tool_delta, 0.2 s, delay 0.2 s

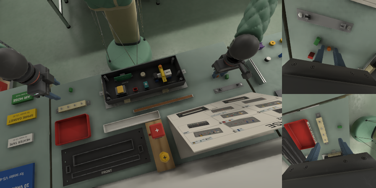R -406 516 216, 0 100 0, -24 0 97, 60. L 333 647 327, 0 100 0, -97 0 -25, 30. Camera 665, -8 94 34, 100 8 0

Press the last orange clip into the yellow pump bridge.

R500500500500500500500 L500500504500500500470
